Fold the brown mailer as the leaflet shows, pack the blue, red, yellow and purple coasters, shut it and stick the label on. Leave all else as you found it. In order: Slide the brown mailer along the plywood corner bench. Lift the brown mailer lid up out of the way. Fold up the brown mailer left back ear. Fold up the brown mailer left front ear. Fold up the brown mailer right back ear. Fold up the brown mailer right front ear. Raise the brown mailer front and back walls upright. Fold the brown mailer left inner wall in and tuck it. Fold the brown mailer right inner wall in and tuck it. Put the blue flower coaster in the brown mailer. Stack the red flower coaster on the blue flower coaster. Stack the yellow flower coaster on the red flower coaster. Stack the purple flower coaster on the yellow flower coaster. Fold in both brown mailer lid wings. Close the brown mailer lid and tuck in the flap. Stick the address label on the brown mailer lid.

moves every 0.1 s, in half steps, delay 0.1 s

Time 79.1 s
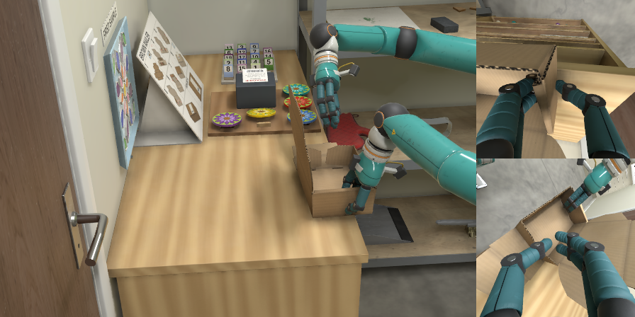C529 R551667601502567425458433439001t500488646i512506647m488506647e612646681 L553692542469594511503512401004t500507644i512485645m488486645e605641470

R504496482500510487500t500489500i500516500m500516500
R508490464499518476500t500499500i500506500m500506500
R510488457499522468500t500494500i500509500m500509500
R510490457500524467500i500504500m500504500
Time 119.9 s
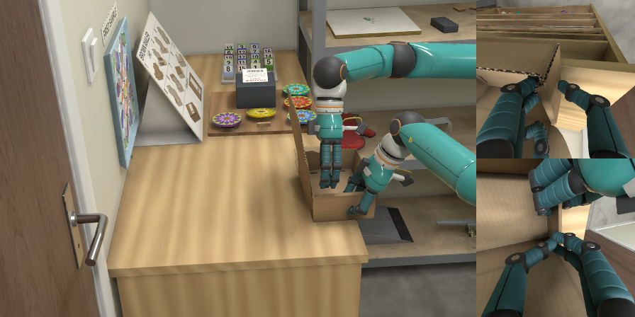C529 R541677545496592462509462408000t500493644i512502646m488502646e593637621 L553691539459589518497519402005t500511644i512488645m488489645e610641462

R500510487t500501500
R499512496
R498516501t500502500i500499500
R498516504
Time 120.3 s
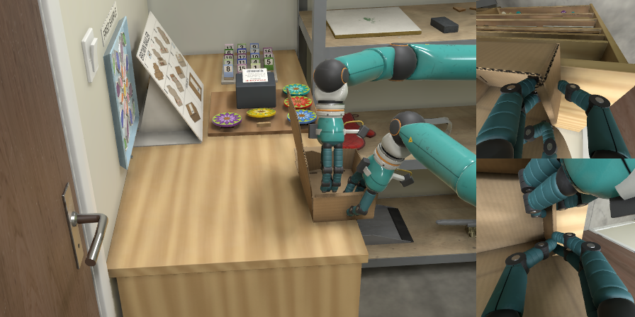C529 R542679543496592462509462408000t500493644i512502646m488502646e593638620 L553691539459589518496519402005t500511644i512488645m488489645e610641462

R496516505
R498522507502500499500i500496499m500498499
R498528507
R498532507
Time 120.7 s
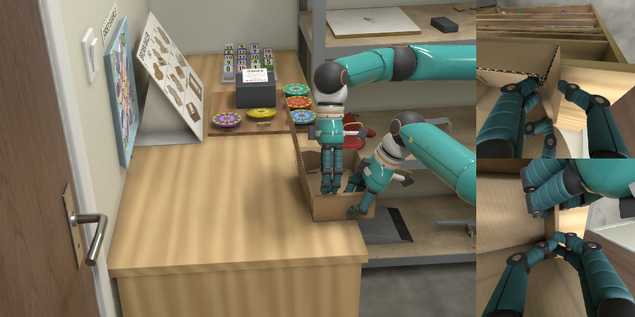C529 R542680543496592461509461408000t500494645i512504646m488502646e593639621 L553691539458589518497519402005t500511644i512488645m488489645e610641462

R498534507
hold
R498532504
hold
R498530504
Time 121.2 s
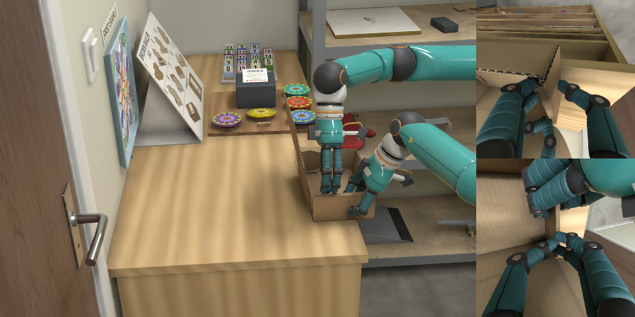C529 R541680544496592460509460409000t500494645i512505646m488502646e592639622 L554691539458589518497518402005t500511644i512488645m488489645e610642462

R498516504 Lt500497500m500505499
R499498506 Li500504499
R498484517501498502500t500499500i500496499m500501500
R498472534498498504500t500497500i500500499m500504500e498484537 Lt500497499
R499472561492500503500t500488501i500512500m500512500e500490573 L500506500
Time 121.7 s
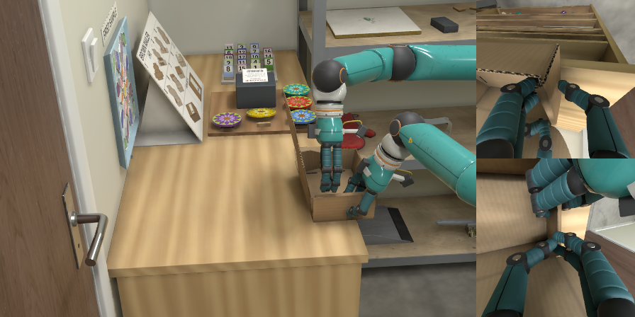C529 R541678547496592461509461408000t500493645i512503647m488502646e592637625 L553691539459589518496519402006t500511644i512488645m488489646e610642462

R500478586485500504500t500497501i500506500m500507501e505506609 Lm500504499
R503482603478502501500t500491500i500512500m500512500 Le500498500
R512484609474504495500t500498500i500505500m500505500 L500504500
R522470604469510489500t500489500i500512500m500512500
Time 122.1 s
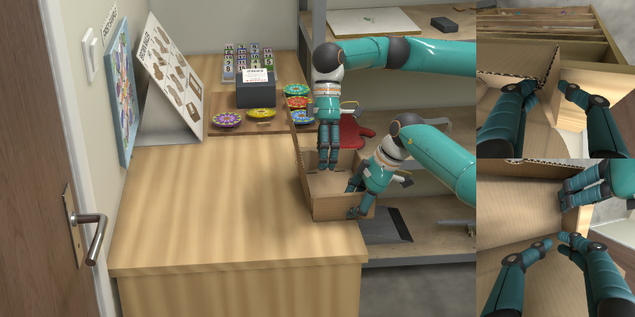C529 R542672566494586450509450414011t500485645i512513647m488513646e596640652 L554691539459589518497518402006t500512644i512488645m488489646e610641462

R530478603467518477500t500497500i500504500m500504500
R527478595467526467500t500490500i500510500m500511500
R523488590471532459500t500497500i500503500m500503500
R519498584479536453500t500489500i500511500m500511500
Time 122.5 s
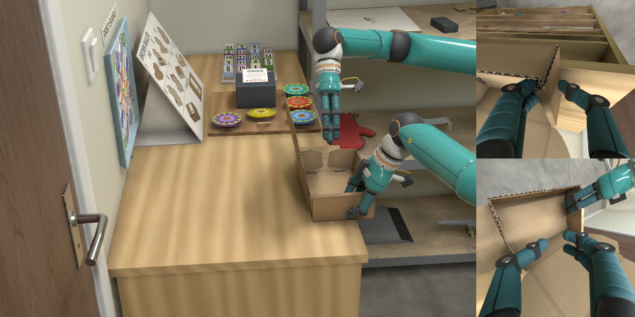C529 R548667587498572431484431429027t500477646i512522647m488522646e607646674 L553691539459589518497518402006t500512644i512488645m488489646e610641462

R514508578484540447500t500497500i500504500m500503500
R509516568488540444500t500490500i500511500m500511500e536500543 L499500498
R506524561490540444500t500497500i500503500m500503500
R502534549492540443500t500489500i500510500m500511500
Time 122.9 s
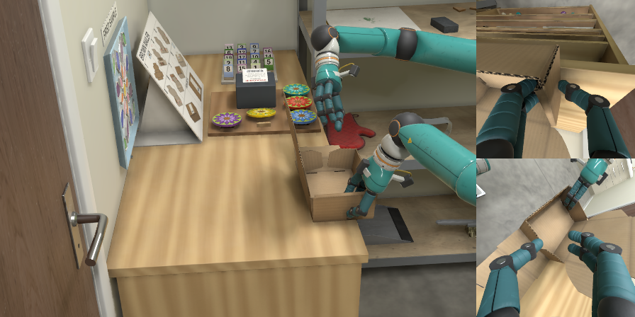C529 R551669603502563423439439449044t500469646i512530647m488530647e615647684 L553691539459589518497518402006t500512644i512488645m488489646e610641462

R498544534495538444500t500497500i500503500m500503500 L500500500
R495550516496538442500t500490500i500511500m500511500
R487554502499538443500t500484500i500516500m500516500
R476560478502534446500t500478500i500524500m500523500 L500498500
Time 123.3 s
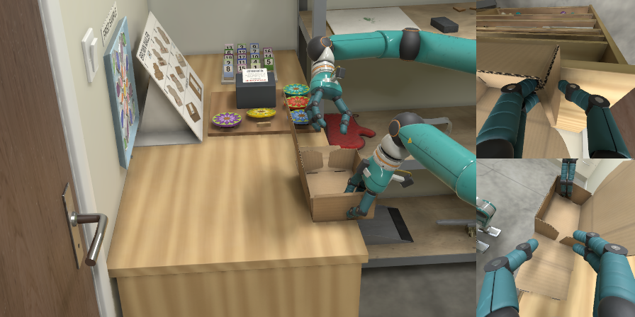C529 R551679609504558419407472475060t500461646i512538647m488538647e617651685 L553691539459589518497518402006t500512645i512488645m488489646e610641462

R470560460501530452500t500473500i500525500m500525500
R479538469501520472500t500475499i500523499m500523499
Rt500472493i500525494m500525494
Rt500474488i500528487m500528487
